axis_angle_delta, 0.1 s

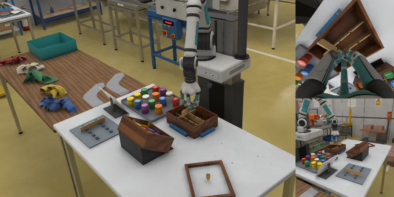R 371 177 120, 0 0 -100, 99 -17 0, 5, tips 0 -8 147, 8 -2 148, 5 8 147, -10 10 146, -13 -2 145. Base. Camera 1522 1267 1044, -54 -69 -48, -75 66 -10

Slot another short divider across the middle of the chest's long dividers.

position: -0.2 0.2 -0.1; rotation: 0.83 0.53 -0.20 0.4; gripper: 0.0; thumb: 0.0 1.4 -0.8; index: -2.1 0.6 -1.5; middle: -1.2 -1.8 -1.4; ring: 1.1 -1.3 -1.0; little: 1.6 0.3 -1.0
base: 0.0 0.0 0.0
